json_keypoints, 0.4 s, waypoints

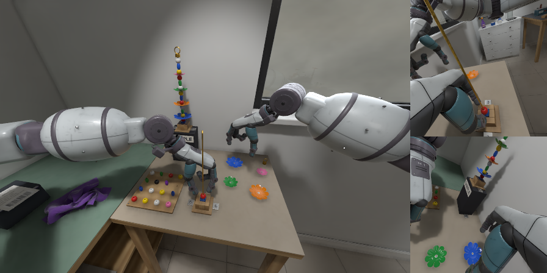R 762 -49 940, 1 1 -100, 60 80 1, 62, tips 22 2 154, 21 114 155, 9 54 93. L 579 80 871, -22 -8 -97, -38 93 1, 13, tips 21 -34 153, 23 -82 155, 9 -54 92. Base. Head 10 30. Camera 263 15 1266, 85 15 -50, 17 -99 0
{"right": {"points": [761.1, -50.1, 1060.0, 737.9, -81.6, 939.4, 787.0, -16.1, 940.6], "thumb": [21.5, 2.0, 153.5], "index": [21.2, 114.2, 154.5], "middle": [8.5, 54.4, 92.9]}, "left": {"points": [605.5, 89.7, 987.8, 572.8, 95.2, 871.2, 585.3, 64.4, 871.0], "thumb": [21.5, -34.2, 153.3], "index": [23.1, -81.9, 154.9], "middle": [8.7, -53.9, 92.2]}, "base": [0.0, 0.0, 0.000], "head": [0.171, 0.522]}

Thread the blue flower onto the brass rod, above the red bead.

{"right": {"points": [806.3, -43.9, 974.8, 783.1, -75.5, 854.1, 832.4, -9.7, 855.4], "thumb": [21.4, 1.9, 153.5], "index": [21.2, 114.4, 154.5], "middle": [8.5, 54.6, 93.3]}, "left": {"points": [659.7, 145.3, 993.2, 630.9, 148.3, 875.6, 647.2, 120.0, 875.5], "thumb": [21.9, -33.9, 153.5], "index": [22.9, -82.0, 155.0], "middle": [8.7, -53.9, 92.4]}, "base": [0.1, -0.1, 0.000]}
